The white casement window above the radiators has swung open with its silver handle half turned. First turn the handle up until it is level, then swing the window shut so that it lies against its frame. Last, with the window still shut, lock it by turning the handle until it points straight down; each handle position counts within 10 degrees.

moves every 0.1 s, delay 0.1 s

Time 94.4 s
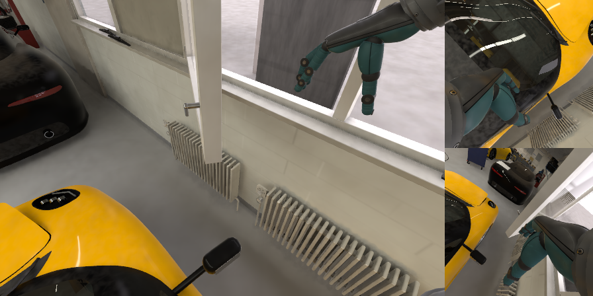C542 R548542332500600500428500569096t515488623i521606624m504606625r487607622e631552296 L390572203554556563545418535039t515490624i515416625m506457575r490460567e414566113 E454542

L477511467501484488500
L477511467501484488500
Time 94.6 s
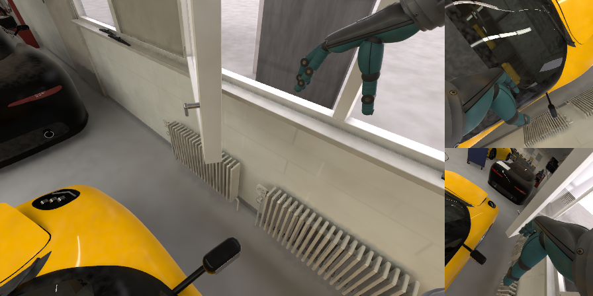C542 R548541332500600500428500569096t515488623i521606624m504606625r487607622e631552296 L385574196551551569533414539039t515490624i515416625m506457575r490460567e417568109 E454542

L478511467501485488500
L478511468501485488500e508508490
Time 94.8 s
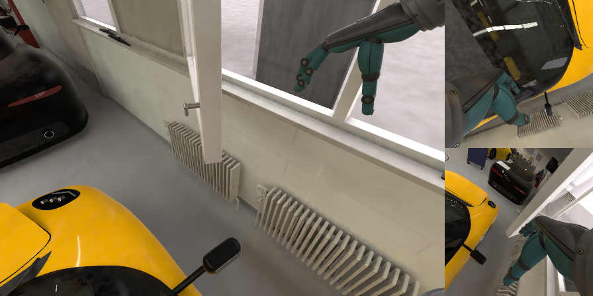C542 R548542332500600500428500569096t515488623i521606624m504606625r487607622e631552296 L380576190548546575521411541039t515490624i515416625m506457575r490460567e420570106 E454542

L478511468501484487500e507508492
L478511468501484488500e507506494
